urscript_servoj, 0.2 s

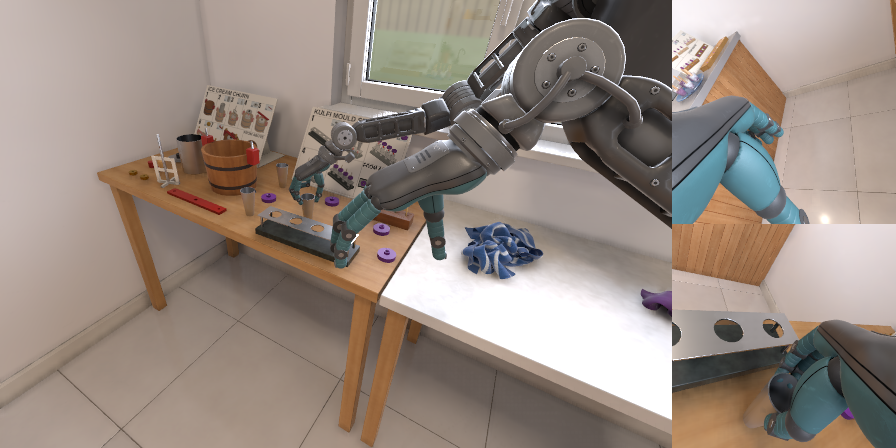R joints 23 21 -22 60 36 -40 -13, 622 -283 83, 1 0 -100, 96 27 1, 35, tips 15 21 124, 24 71 125, 6 72 125, -10 40 63. L joints 2 38 -5 126 27 -84 25, 480 297 337, 0 0 -100, -100 0 0, 96, tips 15 12 123, 21 -106 124, 4 -106 125, -13 -107 122. Torso joints 546. Base. Camera 557 601 562, -3 -84 -54, -100 -1 6
servoj([0.4043, 0.3729, -0.3858, 1.0554, 0.6269, -0.7060, -0.2213]) # right
rq_move(161) # right
set_thumb([0.015, 0.021, 0.124]) # right
set_index([0.024, 0.071, 0.125]) # right
set_middle([0.006, 0.072, 0.125]) # right
set_ring([-0.010, 0.040, 0.063]) # right
servoj([0.0347, 0.6546, -0.0856, 2.2044, 0.4670, -1.4607, 0.4306]) # left
rq_move(0) # left
set_thumb([0.015, 0.012, 0.123]) # left
set_index([0.021, -0.106, 0.124]) # left
set_middle([0.004, -0.106, 0.125]) # left
set_ring([-0.013, -0.107, 0.122]) # left
set_torso([0.546])
set_base([0.000, 0.000, 0.0000])

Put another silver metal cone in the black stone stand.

servoj([0.4015, 0.3771, -0.3840, 1.0702, 0.6234, -0.7163, -0.2139]) # right
rq_move(199) # right
set_thumb([0.016, 0.029, 0.123]) # right
set_index([0.024, 0.066, 0.124]) # right
set_middle([0.006, 0.067, 0.124]) # right
set_ring([-0.010, 0.040, 0.060]) # right
set_base([0.000, 0.000, -0.0001])
